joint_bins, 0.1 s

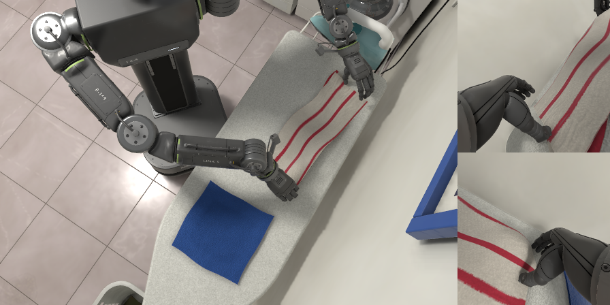R joints 74 -17 -91 51 54 -50 51, 543 251 904, -7 14 -99, 87 49 1, 52, tips 13 7 104, 17 72 105, 4 72 105, -11 72 102, -23 74 91. L joints 90 123 -122 111 -41 -2 119, 332 563 909, 41 7 -91, -90 -16 -41, 70, tips 13 2 103, 18 -80 105, 3 -81 105, -11 -81 102, -23 -80 90. Torso joints 734. Camera 693 37 2003, -25 8 -96, 31 95 -1

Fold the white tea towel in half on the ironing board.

128 128 128 128 128 128 128 168 128 128 128 128 128 128 128 128 128 128 128 128 128 128 128 128 129 128 128 128 128 128 244 128 128 128 128 128 128 128 128 128 128 128 128 128 128 128 128
